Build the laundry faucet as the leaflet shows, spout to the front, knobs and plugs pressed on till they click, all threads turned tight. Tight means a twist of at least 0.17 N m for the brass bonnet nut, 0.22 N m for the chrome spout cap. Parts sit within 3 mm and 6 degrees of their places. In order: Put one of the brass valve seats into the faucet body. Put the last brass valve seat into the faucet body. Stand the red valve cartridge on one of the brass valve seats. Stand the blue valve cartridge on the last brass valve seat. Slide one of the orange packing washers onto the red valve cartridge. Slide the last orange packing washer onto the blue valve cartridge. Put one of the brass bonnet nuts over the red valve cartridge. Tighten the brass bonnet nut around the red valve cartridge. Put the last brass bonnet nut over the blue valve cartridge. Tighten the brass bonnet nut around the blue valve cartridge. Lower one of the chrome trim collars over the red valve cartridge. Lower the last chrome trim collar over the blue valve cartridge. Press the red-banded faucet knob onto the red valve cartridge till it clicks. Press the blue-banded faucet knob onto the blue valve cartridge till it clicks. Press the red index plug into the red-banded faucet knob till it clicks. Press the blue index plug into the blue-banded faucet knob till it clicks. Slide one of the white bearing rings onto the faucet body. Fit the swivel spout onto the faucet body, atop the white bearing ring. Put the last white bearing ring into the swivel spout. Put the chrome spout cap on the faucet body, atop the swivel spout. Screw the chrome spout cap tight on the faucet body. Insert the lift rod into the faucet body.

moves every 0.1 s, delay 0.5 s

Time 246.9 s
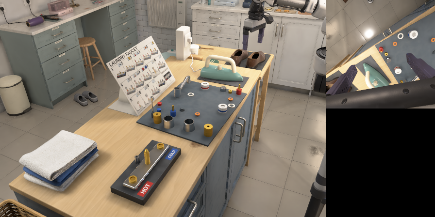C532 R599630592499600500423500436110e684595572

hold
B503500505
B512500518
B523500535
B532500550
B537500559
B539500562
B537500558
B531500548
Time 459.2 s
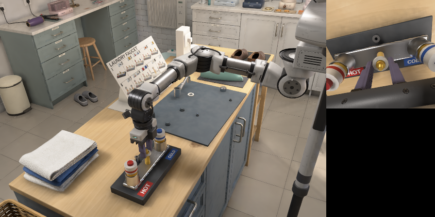C532 R471681467500600500549500587033e530619534

R500505500
R500505500
R500505500
R500506500
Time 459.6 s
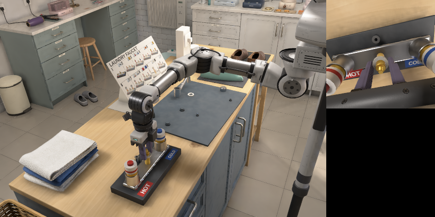C532 R471683467500600500549500587033e530620535

R500506500
R500505500
R500505500
R500506500
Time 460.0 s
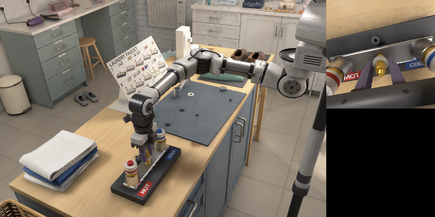C532 R471686467500600500549500587033e530621535

R500506500
R500506500
R500506500
R500505500
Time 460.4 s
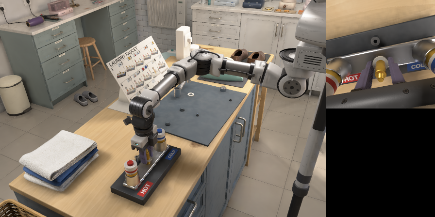C532 R471688467500600500549500587033e530623535

R500504500
hold
hold
R500501500500500500515
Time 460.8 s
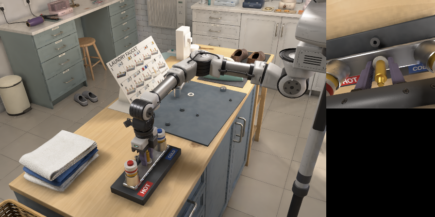C532 R471691467500600500549500587033e530624535

hold
hold
hold
hold
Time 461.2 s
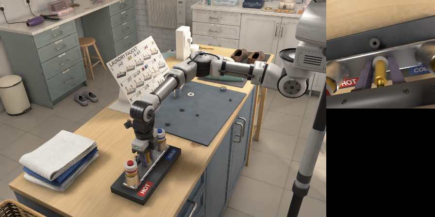C532 R471692467500600500549501587033e530624535

hold
R500495500
R500485500
R500470503501499500500
R501455508501498500500
R503448518500495500500
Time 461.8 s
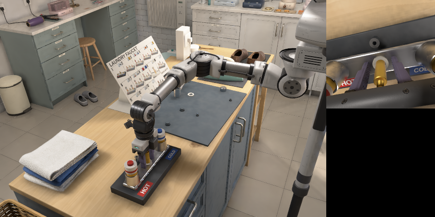C532 R471692467500600500549501587047e530624535

R506450531500490499500e514480524
R509459543500486499500
R511469551500484500500
R513477557500482500500
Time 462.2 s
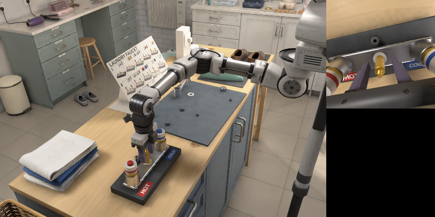C532 R471683468500600500548500588048e530621535

R514485560500481499500
R513492561500481499500
R513497561500480499500
R513501561500480499500
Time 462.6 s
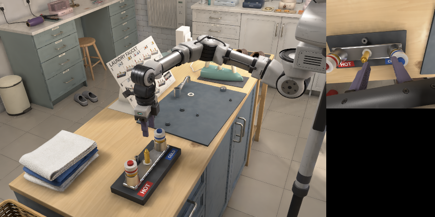C532 R475663483500600500533500594048e537612545

R513504561500481500500
R513506561500481500500
R514508561500480500500e533514528
R513511561500480499500e533516525
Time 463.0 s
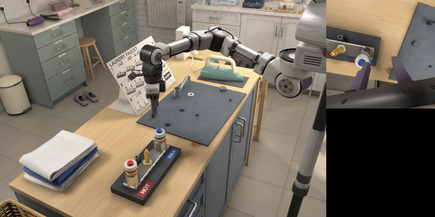C532 R482657509500600500505500600048e550609563

R513513560500481499500e531514521
R513514560500481500500e532514519
R513516559500481500500
R513518559500481500500
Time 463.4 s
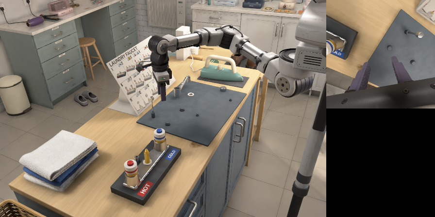C532 R489659535499600500476500597048e565613577

R513519558500481500500
R513521558500481500500
R512524557501482500500
R511525553501483500500
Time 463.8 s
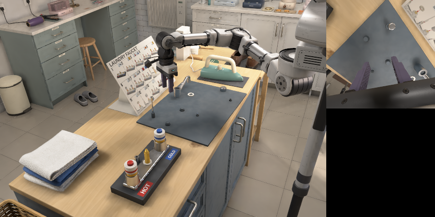C532 R496665562500600499449500586048e580619586

R510526547500484500500
R508524536500488500500
R505519523500493500500
R503513512501496500500
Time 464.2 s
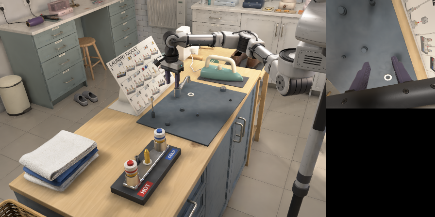C532 R503674587500600499427500568048e591625591

R501509505
R500505501
hold
hold
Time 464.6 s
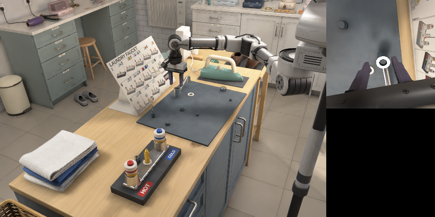C532 R508684605500600499414501552048e596631592

hold
R500509500
R501519501
R501523501
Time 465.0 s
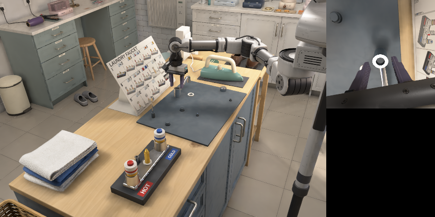C532 R509688607500600500413500550048e597633593

R501520500
R500512499
hold
hold
hold
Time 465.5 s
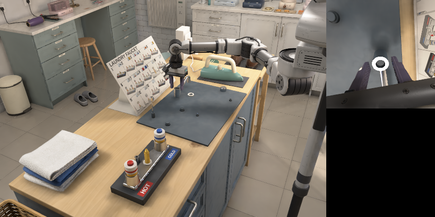C532 R509692607500600500413500550048e597635593

R500500500500499500460
R500500500500499500460
R500500500500500500460
hold
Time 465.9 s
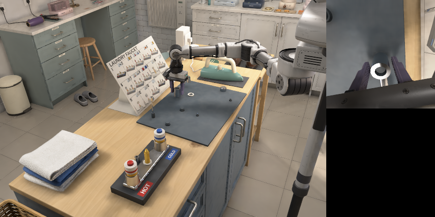C532 R509697607500600500413500550048e597637593

hold
R500500500500500500464
hold
hold
R500496500
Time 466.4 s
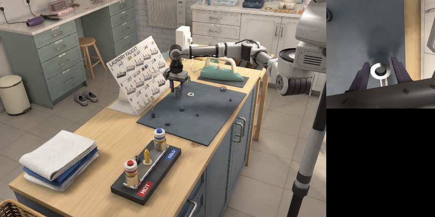C532 R509697607500600500413500549048e597637593

R500489501
R500481501
R500479500
R500479499
R499479498500501500500
R497477488500504500500
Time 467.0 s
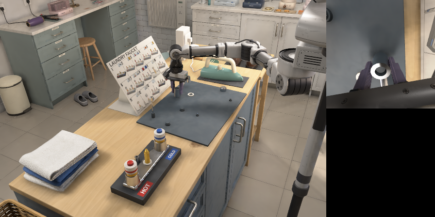C532 R509696607500600500413500549036e597637593

R494475472501509500500
R491475457501513499500
R489477447500515499500
R487479442500517499500
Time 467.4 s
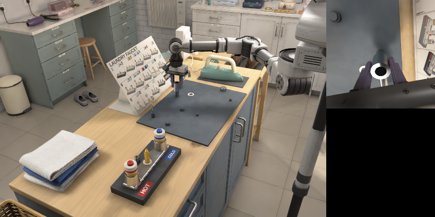C532 R509688607500600500413500549036e597633593

R487482440500518499500
R487484440500518499500
R487485440500518500500
R487486439500519500500
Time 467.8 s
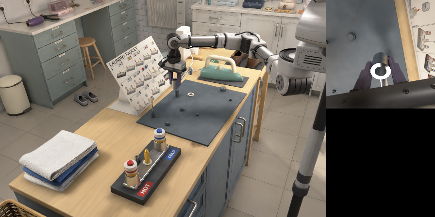C532 R505677593500600500422500562036e595628592

R487488439500519499500e468491483
R486489439500518499500e465494480
R486490439500518499500e465491477
R487491438500519499500e464489473
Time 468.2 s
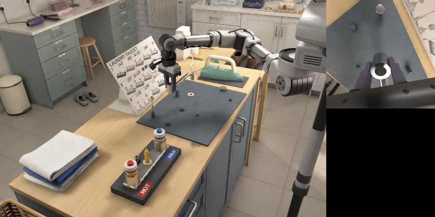C532 R498670567501600500441501581036e586622589

R487492438501519500500e464491470
R486493438500519500500e466491468
R486494438500519500500e466491464
R486496438500518500500
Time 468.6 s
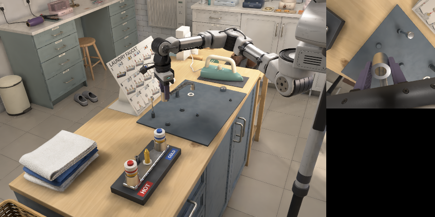C532 R491665541502600500466501594036e572618582

R487498438500518499500
R487501438500519499500
R486504438500519500500
R487509442499517500500
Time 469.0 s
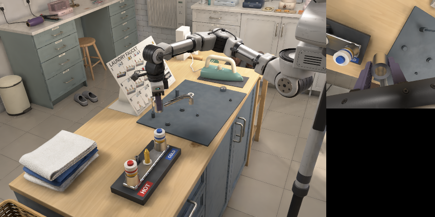C532 R484661514502600499495501600036e556614570

R489516449499515500500
R493521464500511500500
R496521482500506501500
R498517495
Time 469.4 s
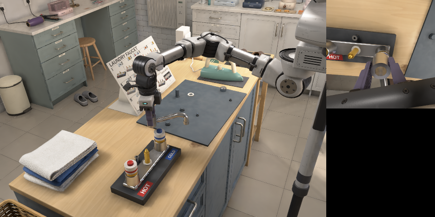C532 R477661487503600499523501597036e541611552

R500511500499500500500
R501505501
hold
R500500500
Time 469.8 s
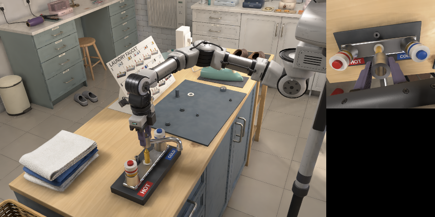C532 R472669468503600498542501591036e532613535

hold
hold
hold
R500500500500500499500
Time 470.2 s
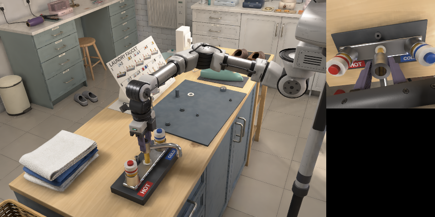C532 R471673467502600497543502590036e531616535

R500501500500501499500
R501502499500501499500
R501502499
R500502500
R500502500
hold
R500501500
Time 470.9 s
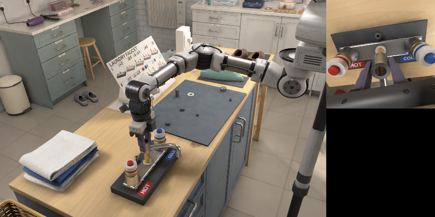C532 R471673467503600497543501590036e531616534

R500502500
R500504500
R501505500
R501505500
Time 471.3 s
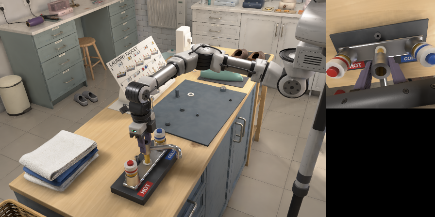C532 R471674467503600498544501590036e531617534

R500505500
R500505500
R500505500
R500505500
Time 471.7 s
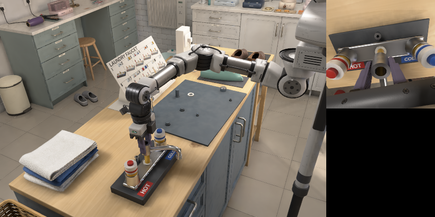C532 R471676467503600498543501590036e531617534

R500505500
R500505500
R500505500
R500505500
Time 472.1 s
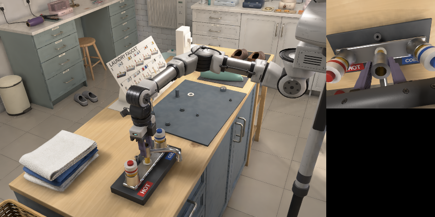C532 R471678467503600497543501590036e530619534

R500505500
R500505499
R501505499
R501505500
